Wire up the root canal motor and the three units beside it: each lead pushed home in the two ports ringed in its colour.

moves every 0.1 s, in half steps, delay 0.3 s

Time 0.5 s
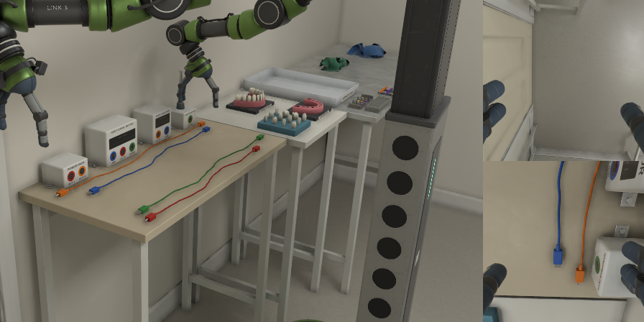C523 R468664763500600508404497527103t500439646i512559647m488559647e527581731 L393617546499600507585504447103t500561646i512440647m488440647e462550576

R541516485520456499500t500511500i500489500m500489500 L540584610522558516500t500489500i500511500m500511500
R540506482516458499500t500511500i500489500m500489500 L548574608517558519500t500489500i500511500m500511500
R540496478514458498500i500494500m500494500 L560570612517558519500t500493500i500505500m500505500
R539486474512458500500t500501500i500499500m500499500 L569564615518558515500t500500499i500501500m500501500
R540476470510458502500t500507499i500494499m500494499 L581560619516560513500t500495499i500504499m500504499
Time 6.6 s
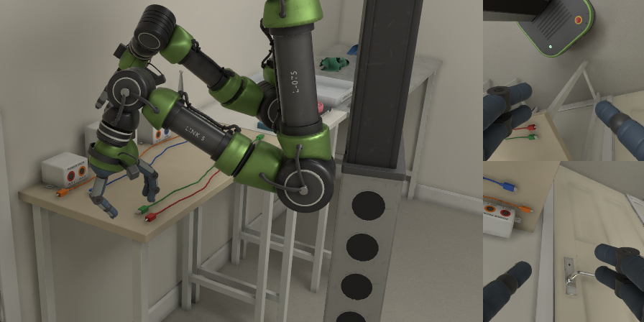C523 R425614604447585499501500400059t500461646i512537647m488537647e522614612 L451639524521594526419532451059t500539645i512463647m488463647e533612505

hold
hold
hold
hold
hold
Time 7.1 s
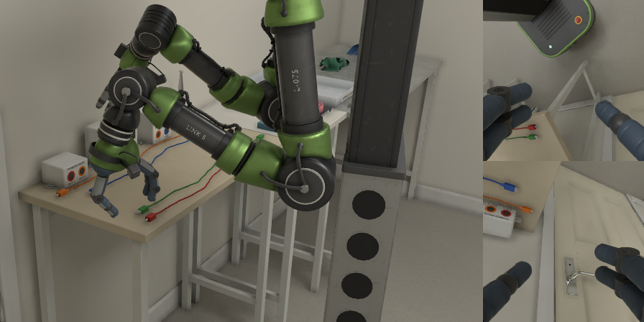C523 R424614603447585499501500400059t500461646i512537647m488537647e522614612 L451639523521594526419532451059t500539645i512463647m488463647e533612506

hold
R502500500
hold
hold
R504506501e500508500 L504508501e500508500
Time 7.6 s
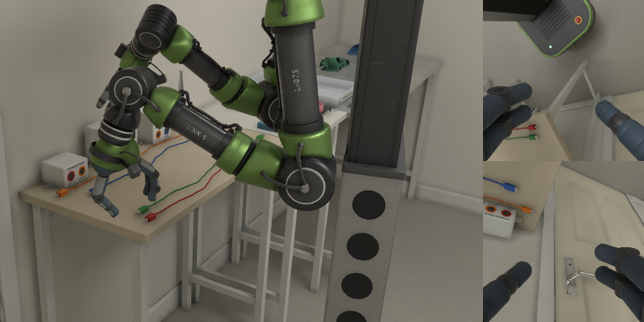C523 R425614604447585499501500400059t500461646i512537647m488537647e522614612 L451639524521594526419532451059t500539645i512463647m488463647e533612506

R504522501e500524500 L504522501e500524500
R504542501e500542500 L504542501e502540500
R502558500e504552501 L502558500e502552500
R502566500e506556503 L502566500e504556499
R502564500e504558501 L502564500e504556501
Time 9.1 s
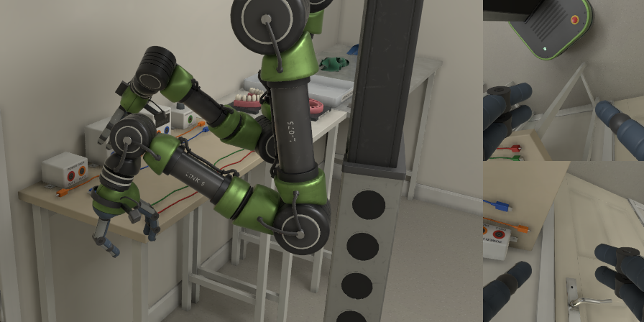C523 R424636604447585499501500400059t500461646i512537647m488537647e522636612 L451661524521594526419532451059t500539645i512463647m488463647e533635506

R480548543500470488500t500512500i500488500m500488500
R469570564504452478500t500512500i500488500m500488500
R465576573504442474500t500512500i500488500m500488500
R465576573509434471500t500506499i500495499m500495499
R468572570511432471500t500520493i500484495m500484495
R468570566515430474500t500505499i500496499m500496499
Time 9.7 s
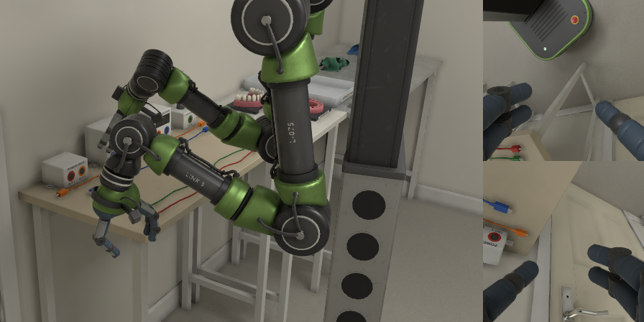C523 R421644610454589492518500402038t500471646i512527647m488527647e523637615 L451661524521594526419532451059t500539645i512463647m488463647e533635506

R469568564517430474500t500516494i500487496m500487496
R466568565520430477500t500492503i500505502m500505502
R466572567522430479500t500492503
R466578569523432482500
R466584569523438486500
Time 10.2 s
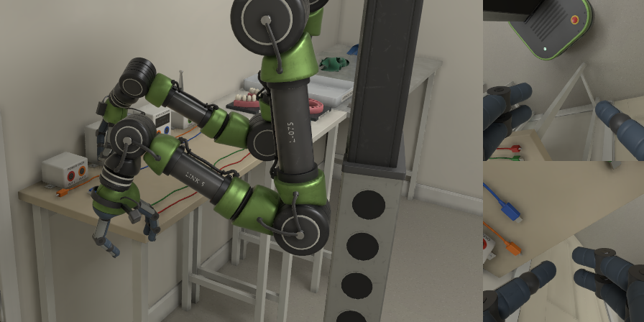C523 R415659623479596484561500421008t500488641i512514644m488514644e517636617 L451661524521594526419532451059t500539645i512463647m488463647e533635505

R471582560518456491500
R477572551511474496500
R486550532
R493526517502494500500
R499508506
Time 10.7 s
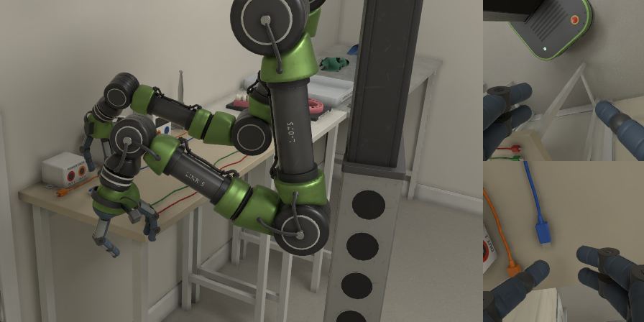C523 R408675636496600492588500452025t500478645i512521646m488521646e510634621 L451661524521594526419532451059t500539645i512463647m488463647e533635505

hold
hold
hold
hold
hold
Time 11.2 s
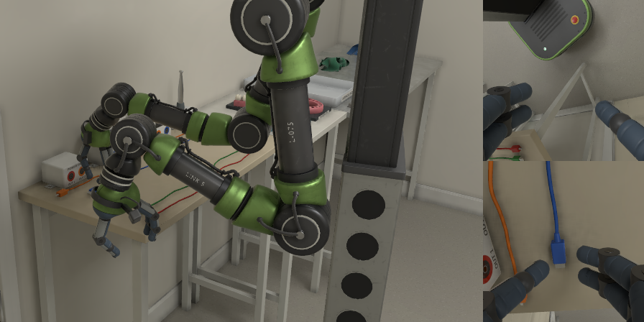C523 R407680640497600493589500455025t500478645i512521646m488521646e509634621 L451661524521594526419532451059t500539645i512463647m488463647e533635505

R500498498
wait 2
R497520506500502500500
R496540511
R496550511500502498500
R499544508
R500528502
hold
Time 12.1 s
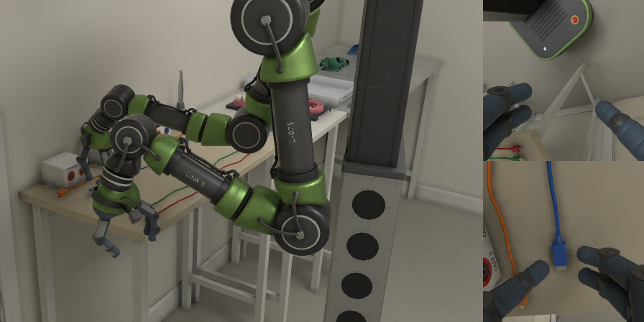C523 R406683640497600493589500455025t500478645i512521646m488521646e508633621 L451661524521594526419532451059t500539645i512463647m488463647e533635505

hold
hold
R504500501t500504500i500497500m500497500
R504500503i500496500m500496500
Rt500505500
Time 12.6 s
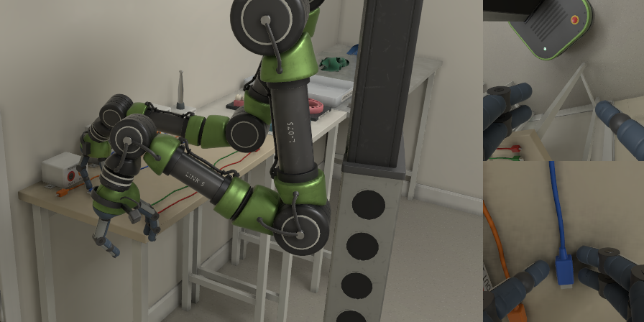C523 R406688641498600494589499454025t500478645i512521646m488521646e508633622 L451661524521594526419532451059t500539645i512463647m488463647e533635505

Rt500505500i500496500m500496500
Rt500505500i500496500m500496500
Rt500505500i500496500m500496500
Rt500500501i500496500m500501500
Rt500499500i500496500m500501500
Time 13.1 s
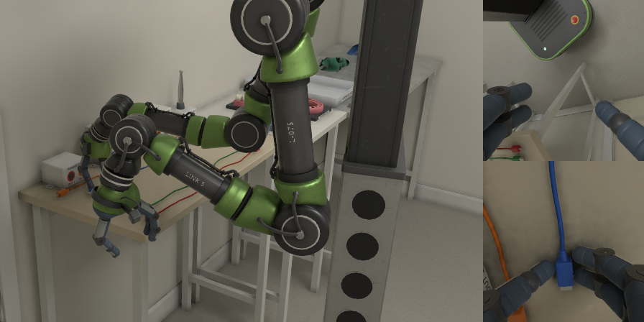C523 R406688641498600494589499454014t500485645i512515646m488516646e508633622 L451661524521594526419532451059t500539645i512463647m488463647e533635505

Rt500502499i500501500m500499500
Rt500510496i500495498m500492498
Rt500516493i500490496m500488496
Rt500513494i500491496
Rt500514494i500490496m500488496
hold
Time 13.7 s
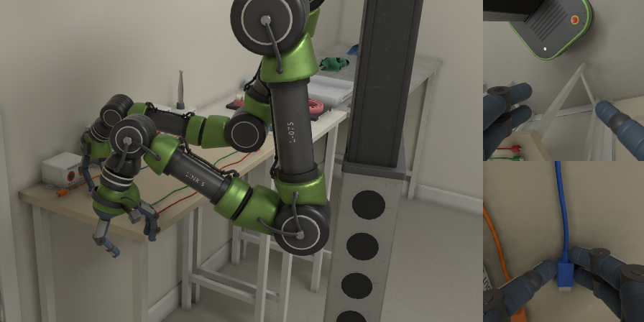C523 R406688641498600494589499454009t500487645i512513646m488515647e508633622 L451661524521594526419532451059t500539645i512463647m488463647e533635505

hold
R504474503500504500500m500488495
R507448507500510498500
R517422517500530498500
R528412527499550496500
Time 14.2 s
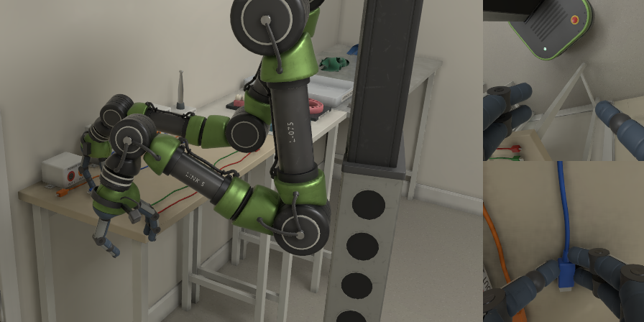C523 R406688641498600494589499454008t500489644i512512646m488515647e508633622 L451661524521594526419532451059t500539645i512463647m488463647e533635505

R539416535497566495500
R542426542497572495500t500515493i500489495m500486494
R545442546497576495500t500517492i500487495m500485494
R546456551497576495500t500519491i500485494m500483493
R547470555496576497500
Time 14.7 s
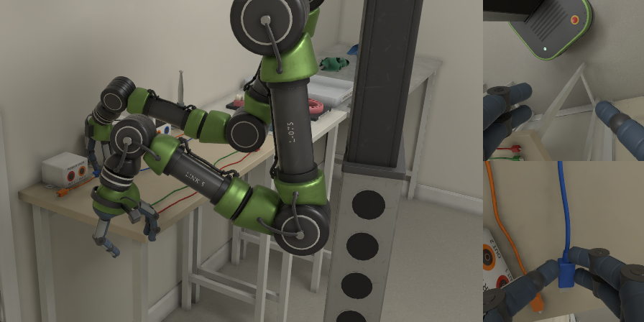C523 R410674646498600493574497432008t500489644i512512646m488515647e508633622 L451661524521594526419532451059t500539645i512463647m488463647e533635505

R549480557496576497500
R551492559496576497500
R550500561494576497500t500513494i500490496m500487495
R548512565494576497500m500488496
R543526570494576499500
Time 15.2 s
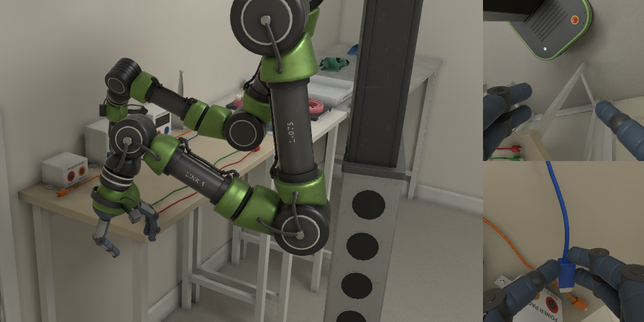C523 R419666656496600492530493405007t500489644i512512646m488515647e508633624 L451661524521594526419532451059t500539645i512463647m488463647e533635505

R534550575496572499500
R519568576496564499500
R497574575498544500500
R476566569m500486495
R460546556500510500500t500516493i500487495m500485494
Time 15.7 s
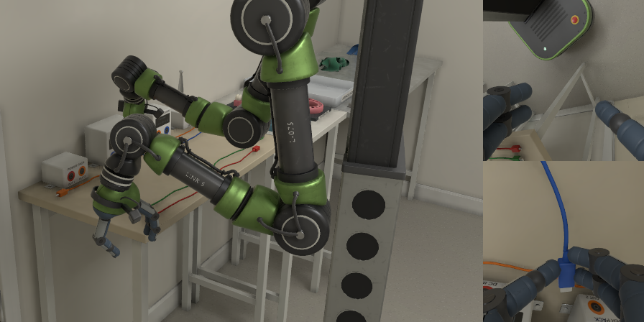C523 R427671670492599491478489403008t500489644i512512646m488516647e506632628 L451661524521594526419532451059t500539645i512463647m488463647e533635505

R456526541t500517491i500486494m500483493
R468508523t500518491i500485494m500482493
hold
Rt500513495i500489496m500487495
Rt500512495i500490496
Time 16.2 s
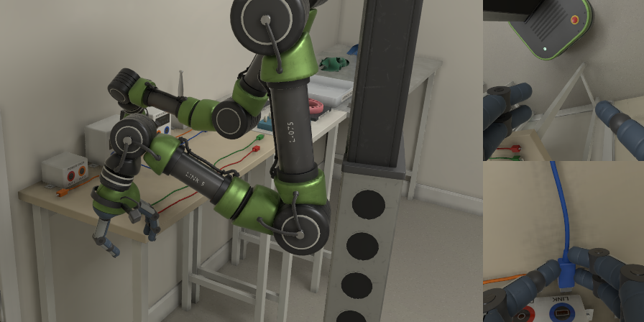C523 R422682682491599491464488408007t500490644i512513646m488516647e498628634 L451661524521594526419532451059t500539645i512463647m488463647e533635505

hold
hold
R493500505497500504500
R486500510493500505500
R482500513
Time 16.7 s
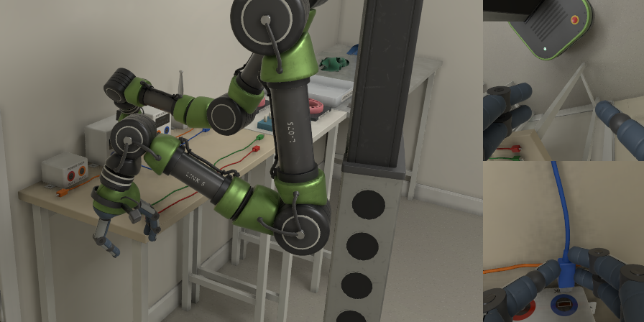C523 R420682683491599491464488408008t500489644i512513646m488516647e497628635 L451661524521594526419532451059t500539645i512463647m488463647e533635505

R482500513
R486500510
R486498508
R487498506
R487498506
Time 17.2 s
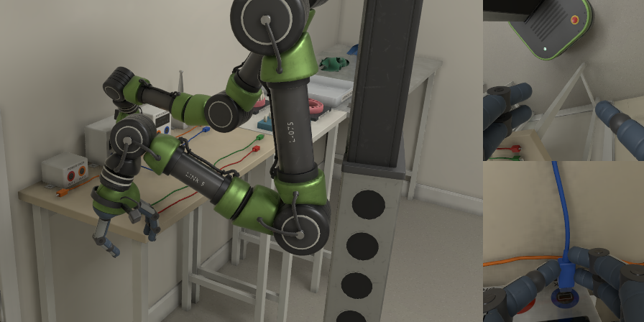C523 R417683685489599488464485408008t500489644i512513646m488516647e494626637 L451661524521594526419532451059t500539645i512463647m488463647e533635505

hold
Rt500515493i500488495m500485494
Rt500517492i500486494m500484494
Rt500518490i500485493m500482492
Rt500518491m500482493
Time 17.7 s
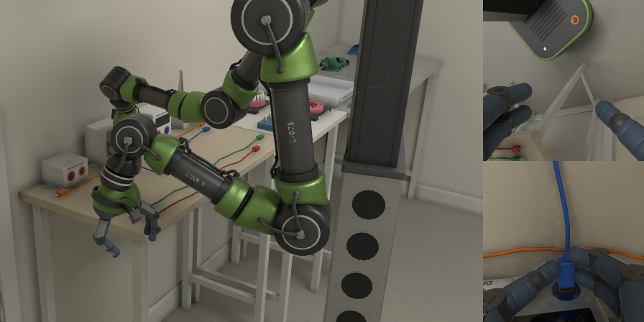C523 R415683686489599488464485408008t500489644i512513646m488516647e492625638 L451661524521594526419532451059t500539645i512463647m488463647e533635505

hold
R493496503
R487496506
R482496509
R478498510
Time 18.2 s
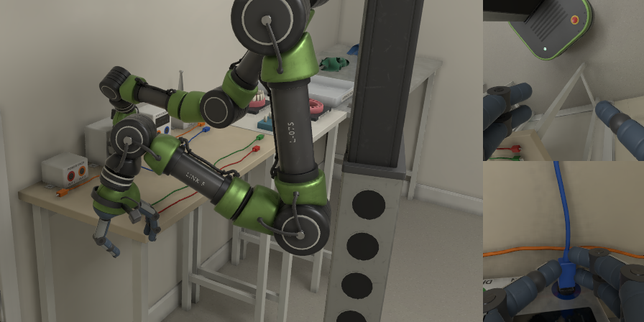C523 R415683686489599488464485408007t500490644i512513646m488516647e492624638 L451661524521594526419532451059t500539645i512463647m488463647e533635505

R480498511
hold
R489498506
R495498503
R500498500
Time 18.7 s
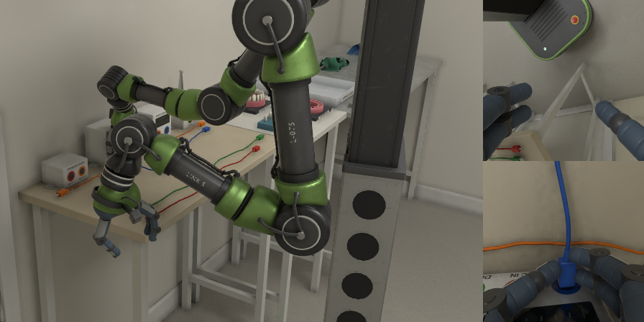C523 R414683686490599488464485408007t500490644i512513646m488516647e490623639 L452661524521594526419532451059t500539645i512463647m488463647e533635505

R504498499
R505498497500500502500
hold
hold
hold
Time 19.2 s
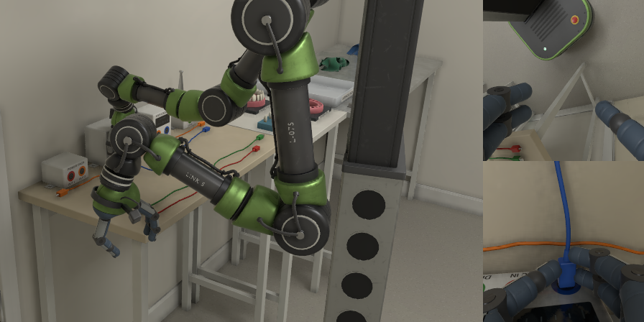C523 R414683686489599488464485408007t500490644i512513646m488516647e491624638 L451661524521594526419532451059t500539645i512463647m488463647e533635506

Rt500515493i500487495m500484494
R500498498t500509496i500492497m500489496
Rt500497500i500501499m500498498
Rt500489501i500508500m500504499
Rt500488502i500509501m500505500
R504492499t500490501i500508501m500505500
R513466486t500496500i500503500m500503500
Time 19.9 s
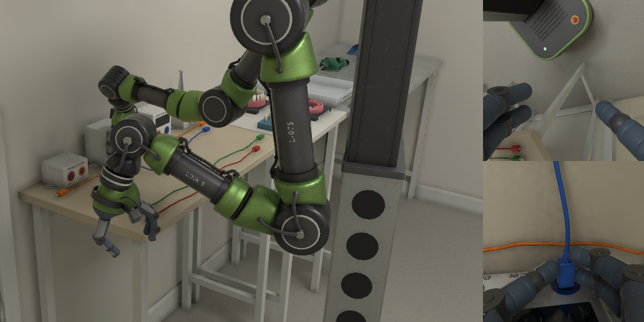C523 R414683686489599488464484408013t500486644i512515646m488517646e491624638 L451661524521594526419532451059t500539645i512463647m488463647e533635505

R522442467500498500500t500499500m500501500
R529432428502486500500t500501500
R528440393504472499500
R513462376506452499500
R490480379506436499500
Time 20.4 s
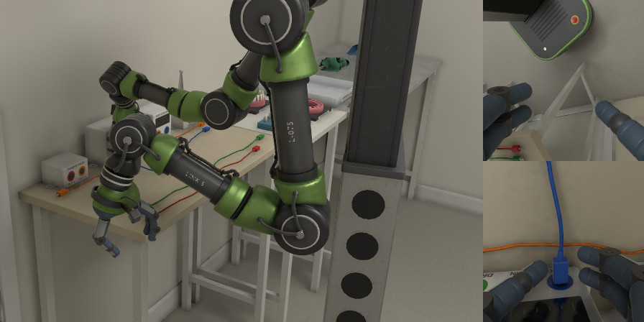C523 R416676682489599488466485407027t500477645i512521646m488521647e495626636 L451661524521594526419532451059t500539645i512463647m488463647e533635505

R472494392508426499500
R464500403508422499500
R461504410508422501500
R462504412508422501500
R462504412508422503500
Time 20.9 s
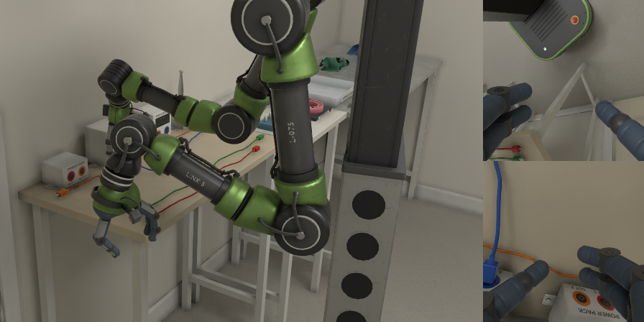C523 R415671659494599489506490401026t500478645i512521646m488521647e501631626 L451661524521594526419532451059t500539645i512463647m488463647e533635505

R460504414507422505500
R452508415507422507500
R443514421505422507500
R423526440505424507500
R409536462505432507500
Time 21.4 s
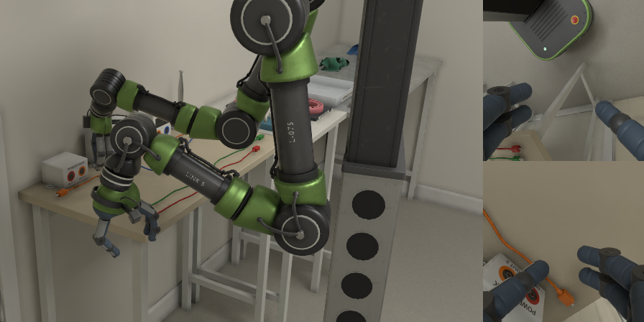C523 R406673642498600493557496418026t500478645i512521646m488521647e502631621 L451661524521594526419532451059t500539645i512463647m488463647e533635505

R405540484503452507500
R415538498
R443526502
R471514503
hold
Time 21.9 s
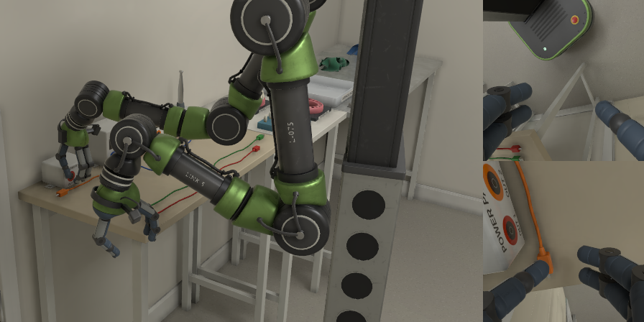C523 R389679634497600495585500448026t500478645i512521646m488521647e492627620 L451661524521594526419532451059t500539645i512463647m488463647e533635505

hold
hold
hold
R504518503498494500500
R503534505498490500500
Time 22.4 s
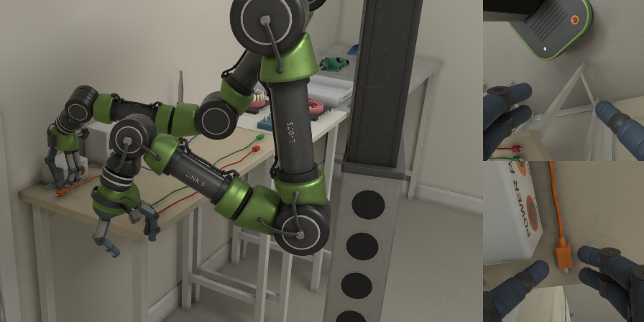C523 R386681634496600495586501449026t500478645i512521646m488521647e489625621 L451661524521594526419532451059t500539645i512463647m488463647e533635505

R503540505498490500500
R504534503
R502522500
hold
hold
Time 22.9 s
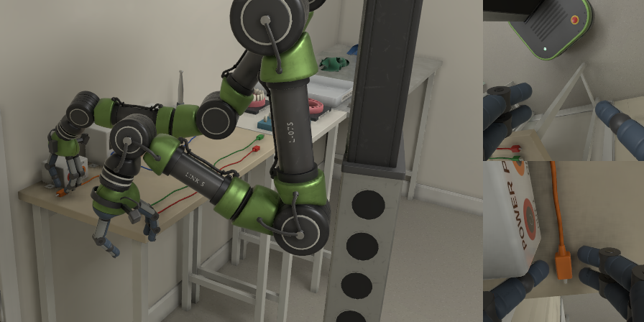C523 R386687635497600494588500453026t500478645i512521646m488521647e489625622 L451661524521594526419532451059t500539645i512463647m488463647e533635505

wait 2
Rt500504500i500496500m500495500
hold
Rt500504500m500495500
Rt500504500i500496500m500495500
Rt500504500m500495500
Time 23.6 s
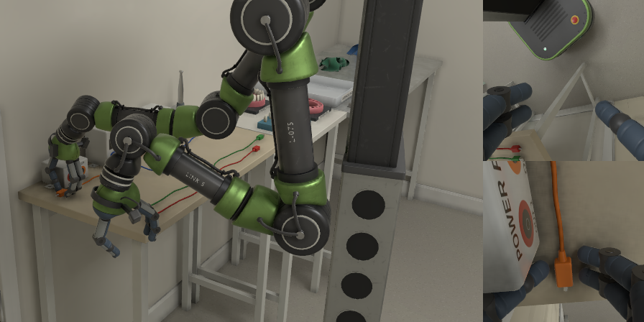C523 R386688635497600494588500453023t500480645i512520646m488519647e489625622 L451661524521594526419532451059t500539645i512463647m488463647e533635505

Rt500504500i500496500m500495500
Rt500499500i500496501m500499500
Rt500499500
Ri500496500
Ri500495500
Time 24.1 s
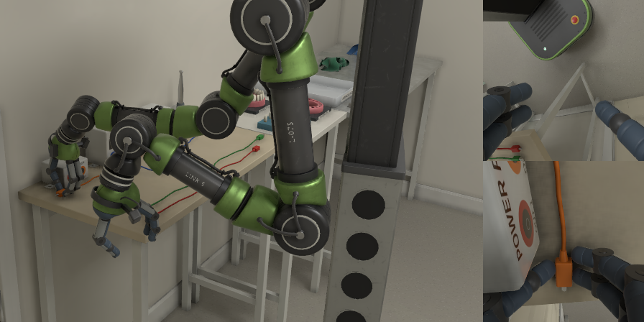C523 R386688635497600494588500453013t500484646i512515646m488514647e489625622 L451661524521594526419532451059t500539645i512463647m488463647e533635505

Ri500495500
Ri500495500
Ri500494500
Rt500504499i500497499m500497499
Rt500512495i500492496m500490496
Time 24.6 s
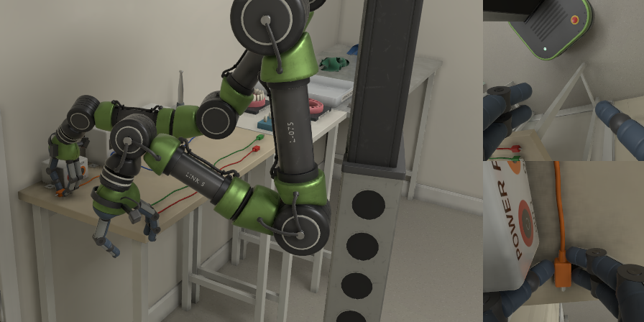C523 R386688635497600494588500453012t500483646i512510647m488514647e489625622 L451661524521594526419532451059t500539645i512463647m488463647e533635505

Rt500519491i500486493m500485494
Rt500521490i500484492m500483493
Rm500484493
hold
hold
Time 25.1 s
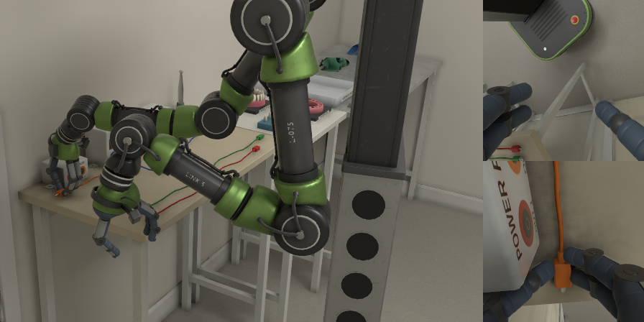C523 R386688635497600494588500453008t500485644i512508646m488512646e489625622 L451661524521594526419532451059t500539645i512463647m488463647e533635505

R508478499500506500500
R518456499500514500500
R533438496500534500500
R548436492500552500500
R557442489502566498500
